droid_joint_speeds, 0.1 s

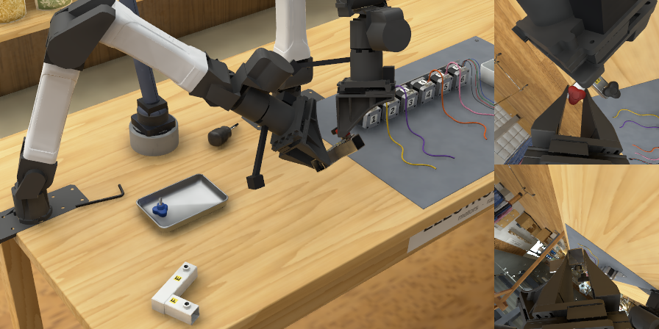R joints 60 19 108 -2 91 -59, 353 136 100, 42 71 -57, -68 -17 -71, 25. L joints 10 -8 109 55 82 53, 350 186 152, 37 -22 -90, -58 71 -40, 28. Camera 1216 -700 986, -63 49 -60, 60 80 2

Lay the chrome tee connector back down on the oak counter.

[0.00, 0.00, 0.00, 0.00, 0.00, 0.01, 0.81, 0.19, 0.27, -0.38, 0.33, 0.30, -0.42, 0.76]
